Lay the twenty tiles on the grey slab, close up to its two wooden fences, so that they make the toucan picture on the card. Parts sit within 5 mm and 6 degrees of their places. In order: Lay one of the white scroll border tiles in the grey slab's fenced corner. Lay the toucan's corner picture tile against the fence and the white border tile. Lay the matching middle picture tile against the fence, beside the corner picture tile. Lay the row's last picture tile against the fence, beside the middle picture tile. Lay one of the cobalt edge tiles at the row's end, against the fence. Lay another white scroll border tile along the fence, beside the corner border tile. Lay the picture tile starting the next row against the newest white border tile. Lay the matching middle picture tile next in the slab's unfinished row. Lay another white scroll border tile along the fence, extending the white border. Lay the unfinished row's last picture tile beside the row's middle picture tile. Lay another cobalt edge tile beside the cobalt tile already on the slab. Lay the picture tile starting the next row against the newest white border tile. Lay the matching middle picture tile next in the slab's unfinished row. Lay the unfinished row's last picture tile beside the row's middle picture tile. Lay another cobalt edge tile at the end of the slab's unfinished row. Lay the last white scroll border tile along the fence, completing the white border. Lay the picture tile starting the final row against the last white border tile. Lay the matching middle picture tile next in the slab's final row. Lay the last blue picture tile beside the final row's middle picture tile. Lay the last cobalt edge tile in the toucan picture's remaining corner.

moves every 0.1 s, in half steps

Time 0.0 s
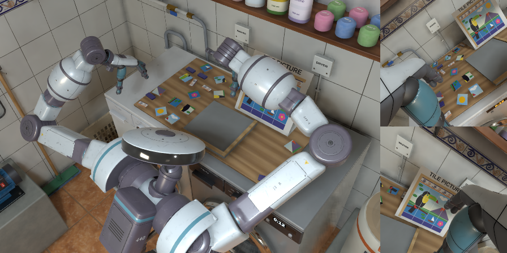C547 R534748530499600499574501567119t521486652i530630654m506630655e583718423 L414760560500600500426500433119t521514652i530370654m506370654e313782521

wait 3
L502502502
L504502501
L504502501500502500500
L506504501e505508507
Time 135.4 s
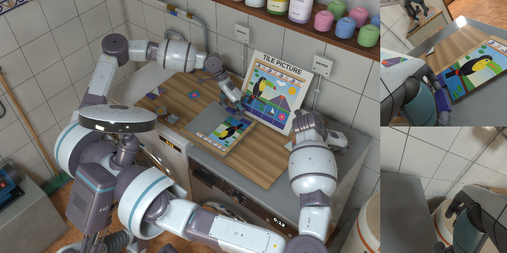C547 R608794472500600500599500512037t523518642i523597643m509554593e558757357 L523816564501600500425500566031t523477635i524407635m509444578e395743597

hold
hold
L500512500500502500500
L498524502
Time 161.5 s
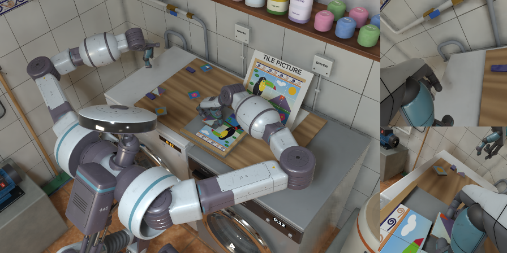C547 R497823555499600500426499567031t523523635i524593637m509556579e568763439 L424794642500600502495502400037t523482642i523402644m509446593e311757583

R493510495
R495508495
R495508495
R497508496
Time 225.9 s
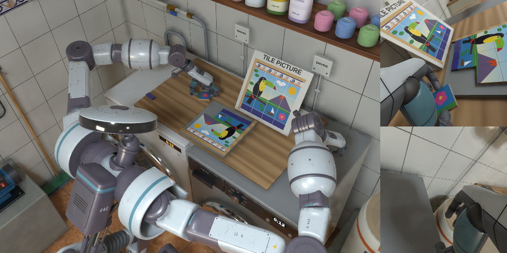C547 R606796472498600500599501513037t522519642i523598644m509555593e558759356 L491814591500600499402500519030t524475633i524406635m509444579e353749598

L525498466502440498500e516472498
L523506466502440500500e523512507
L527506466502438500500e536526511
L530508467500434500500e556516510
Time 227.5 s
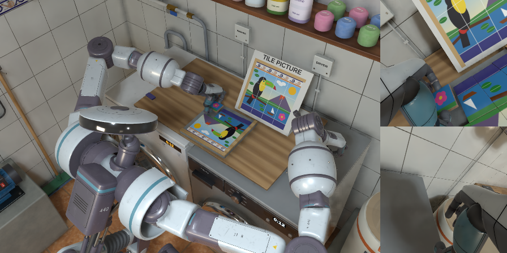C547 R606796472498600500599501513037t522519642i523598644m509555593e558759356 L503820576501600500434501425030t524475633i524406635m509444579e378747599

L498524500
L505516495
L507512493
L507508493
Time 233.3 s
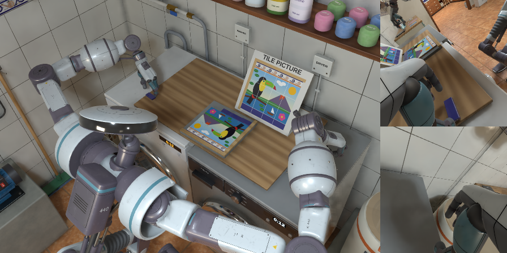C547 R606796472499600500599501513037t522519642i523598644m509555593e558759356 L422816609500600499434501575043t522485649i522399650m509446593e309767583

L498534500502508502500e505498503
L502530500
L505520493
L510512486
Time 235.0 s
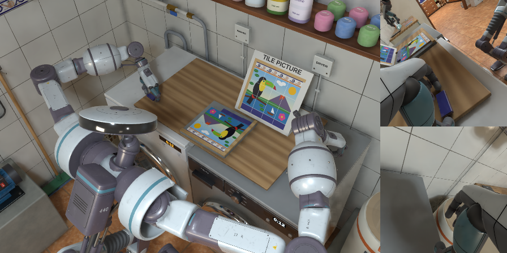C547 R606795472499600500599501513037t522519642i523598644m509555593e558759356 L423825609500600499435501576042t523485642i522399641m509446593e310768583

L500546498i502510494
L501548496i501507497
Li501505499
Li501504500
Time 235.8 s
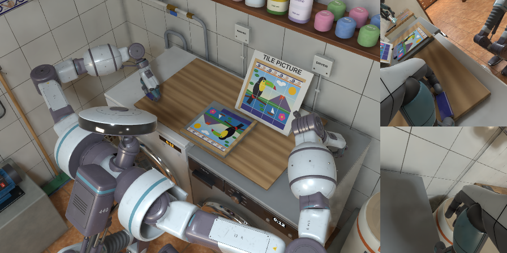C547 R606795471499600500599501513037t522519642i523598644m509555593e558759356 L423825608496600505435494576035t523486643i525414635m509446593e310768583

L498514500t501479495i502510495m500501496
L502494498t501482497i501509497m500500496
L503480495491502493500t501485498i501508497m500500496e496490499
L503466495i501507498m500500496e498486498
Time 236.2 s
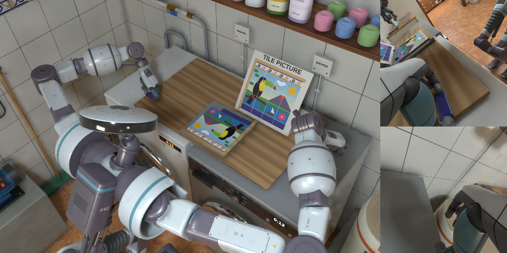C547 R606796473499600500599501513037t522519642i523598644m509555593e558759356 L423825609498600501435498576034t523484641i525414635m509446588e310768583

L503454495t500486498i501506498m500500496e502492500
L517458493m500500496e509492507
L541466490498498500500t501489498m500500496
L572470481500496500500t501490499m500500496
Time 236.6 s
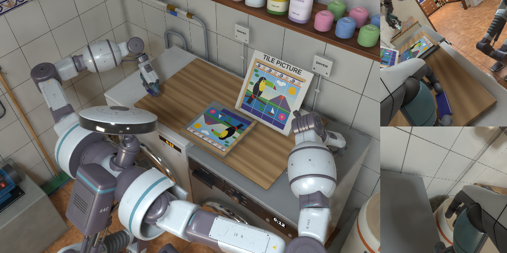C547 R606795472499600500599501513037t522519642i523598644m509555593e558759356 L426817607499600500435500576032t522482641i525412635m509446582e312766584

L599472471500494500500
L614476463500494500500m500499498
L620480462500494498500e582478539
L618486463500494498500m500499499e584476534
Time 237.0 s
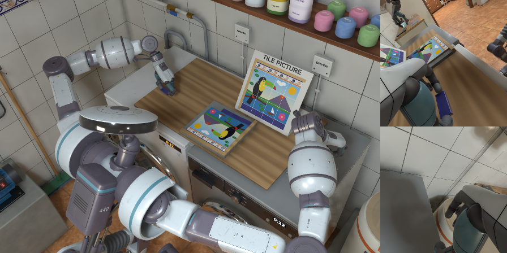C547 R606796472499600500599501513037t522519642i523598644m509555593e558759356 L447812600499600499432500574033t522482641i525413635m509445579e326763592

L618492465500492498500e587480532
L620500462500492498500e591484529
L620506464500492498500
L620510462502494498500
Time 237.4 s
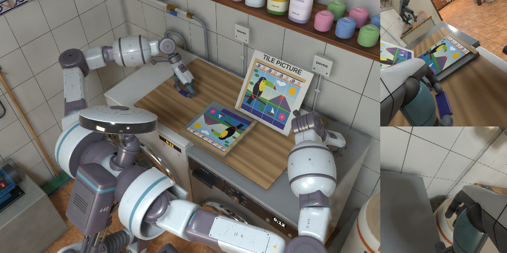C547 R606795472499600500599501513037t522519642i523598644m509555593e558759356 L468810594499600499429500571033t522482641i525413635m509444579e345759598

L618516463502494498500e602496520
L612522465502494498500e597492514
L603526469500494498500e588494509
L583522474500494498500
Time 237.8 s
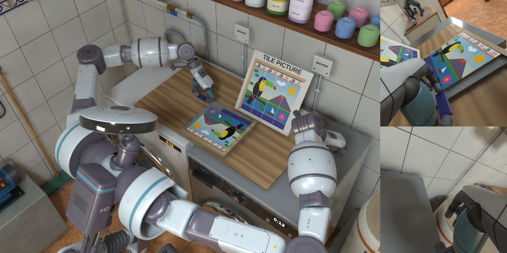C547 R606796472499600500599501513037t522519642i523598644m509555593e558759356 L491814587498600499426499568033t522482641i525413635m509444579e365758601

L562512481
L537506491
L516502498
hold
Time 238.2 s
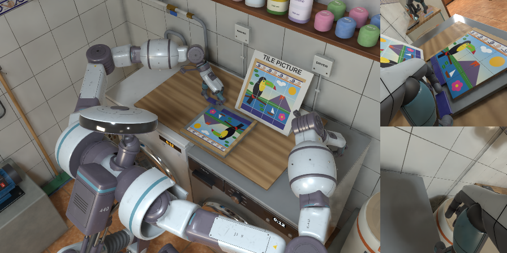C547 R606796472499600500599501513037t522519642i523598644m509554593e558759356 L502816583499600499425500566033t522482641i525413635m509444579e374758601

L498500498502500498500
hold
L500500500
hold
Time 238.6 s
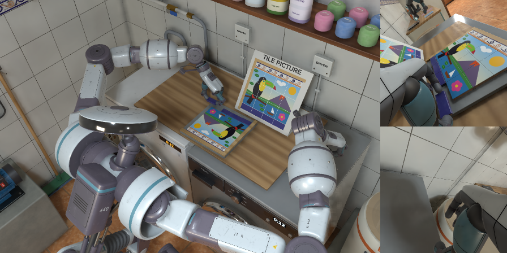C547 R606796472499600500599501513037t522519642i523598644m509554593e558759356 L502816583500600500425500566033t522482641i525413635m509444579e373758601

hold
L500512500
L500524498
L498530498
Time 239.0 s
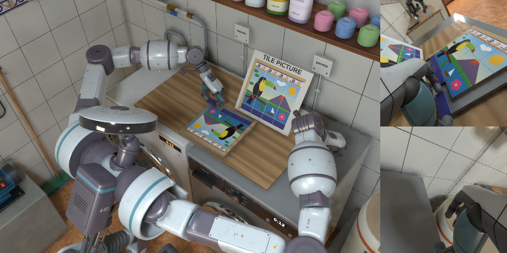C547 R606796472499600500599501513037t522519642i523598644m509555593e558759356 L502818583500600500425500566033t522482641i525413635m509444579e373759601

L498524498
L497516496
L495510493e494494499
L495506493e492492499
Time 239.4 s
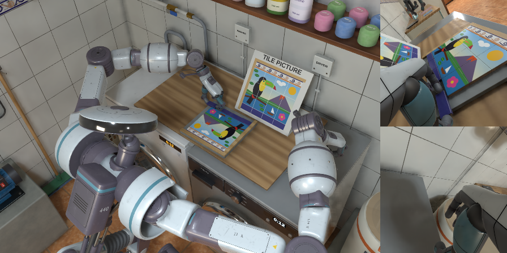C547 R606796472498600500599502513037t522519642i523598644m509555593e558759356 L502822582500600500425500566033t522482641i525413635m509444579e372760601

L495508495e498500500
hold
hold
hold
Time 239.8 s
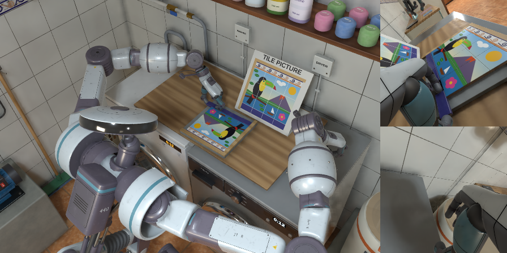C547 R606795472499600500599501513037t522519642i523598644m509555593e558759356 L501822582500600500425500566033t522482641i525412635m509444579e372760601

hold
L498506500t499495500i500504499
L498504500t501500500i500501500
L498498498t500501501i500499500
L500492500t499501502
L500488500t498501503i500499500
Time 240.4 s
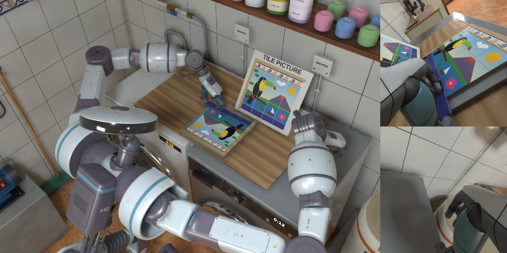C547 R606796472498600500599501513037t522519642i523598644m509555593e558759356 L501821582500600500425500566035t521483643i525411635m509444579e372760601

L502486502498500498500t498501503i500499500
L503488504493500491500t499505507i499495503m500500501
L503490506486500484500t501501504i498492509m500501506
L505494503483498480500t500499500i498493508m500502509
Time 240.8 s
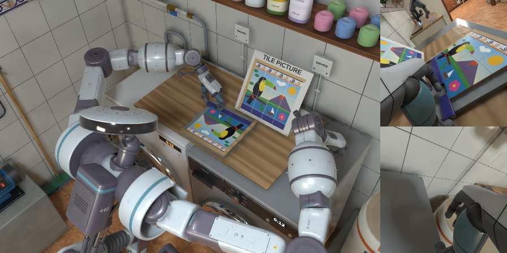C547 R606796472498600500599502513037t522519642i523598644m509555593e558759356 L502819582507600493425509566041t520486648i523404642m509445583e370762601

L508494497483498480500t502496497m500501509e480530501
L516496484488500488500t502497496m500500507e498514500
L523498474t502498497m500499505
L523500474
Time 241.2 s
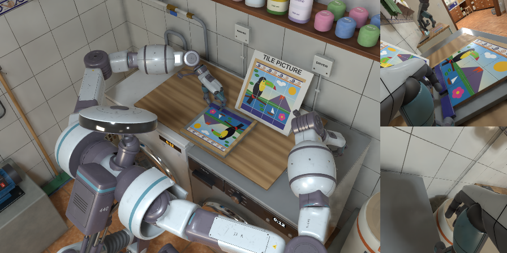C547 R606795472499600500599501513037t522519642i523598644m509555593e558759356 L505818579514598487426519565042t522486645i523402644m509446592e368766602

L515502480
L513504480t500495498
L513504480t501493497
Lt502490496
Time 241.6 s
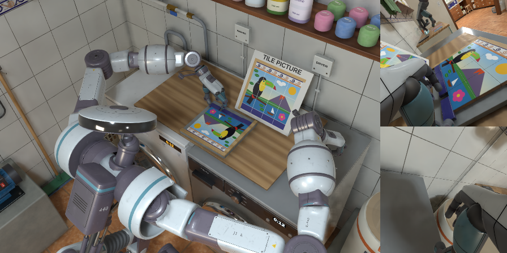C547 R606795473499600500599501513037t522519642i523598644m509554593e558759357 L506818577513598487426518565040t522484644i523402644m509445592e370765602

hold
Lt500499500
hold
Lt499501501
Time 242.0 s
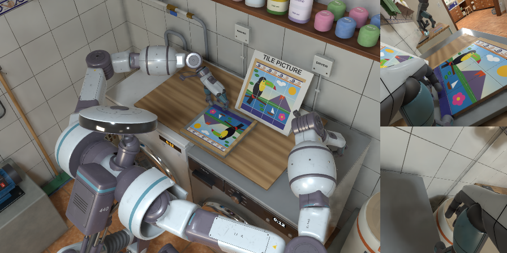C547 R606795472499600500599501513037t522519642i523598644m509554593e558759356 L507818576514598487426519565037t523481642i523402644m509445592e371766602

L498498502t499504507i499497506
L493494507t499505507
L488482512i499498504
L486468512t496505502
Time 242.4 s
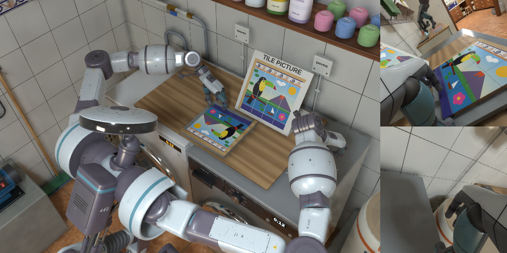C547 R606796472498600500599501513037t522519642i523598644m509555593e558759356 L506816577514598487426519565043t521486650i521399650m509445592e369766602

L497446507502502502500t499498499e500468498
L514432496505504505500t501499499e526456498
L531414487509508509500e552444496
L542400482512510512500e570432494
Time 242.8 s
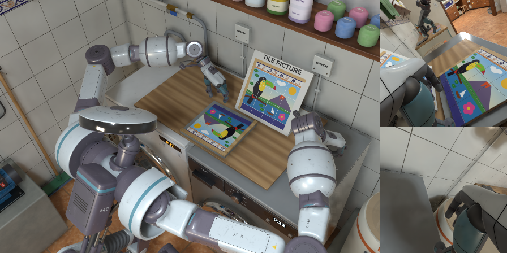C547 R606796472499600500599501513037t522519642i523598644m509555593e558759356 L507804576511599489427515567042t521485649i521399650m509445592e373759601

L544386483514510512500e577422487
L540394482512510512500e576426483
L532410485510508511500e564440483
L523436489507506507500e548454485
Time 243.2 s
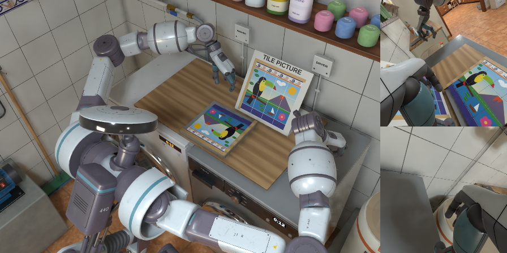C547 R606795472499600500599501513037t522519642i523598644m509555593e558759356 L515781573501600498432503573043t522485649i521399650m509445592e387744598

L515462494507502505500
hold
hold
hold
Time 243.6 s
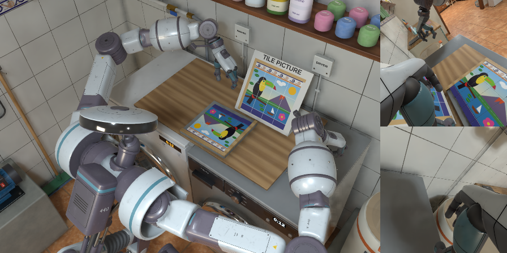C547 R606796472499600500599501513037t522519642i523598644m509555593e558759356 L517778573500600500432500573043t522485649i521399650m509445592e391740597

hold
L500500500
hold
hold
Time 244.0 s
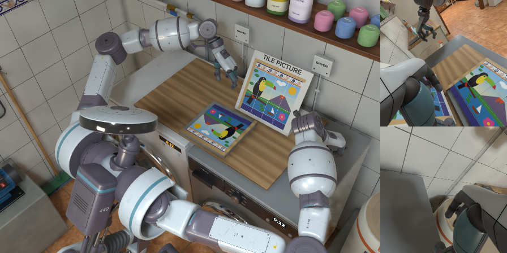C547 R606796472499600500599501513037t522519642i523598644m509555593e558759356 L517778573500600500432500573043t522485649i521399650m509445592e391740597

hold
hold
hold
hold
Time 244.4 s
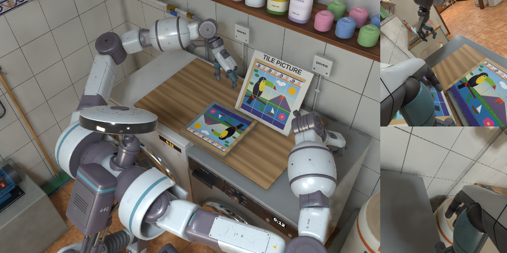C547 R606796472499600500599501513037t522519642i523598644m509555593e558759356 L517778573500600500432500573043t522485649i521399650m509445592e391740597

done
